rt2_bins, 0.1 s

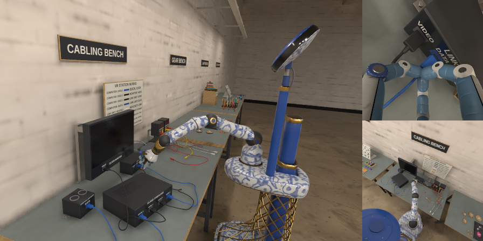R 729 336 43, 60 1 -80, 31 -92 22, 0, tips 0 -10 133, 4 2 131, -8 5 133. Base. Camera 98 1527 702, 30 -92 -24, -95 -32 6

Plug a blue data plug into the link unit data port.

0 128 128 128 128 128 128 214 128 128 128 128 128 128 128 128 128 128 128 128
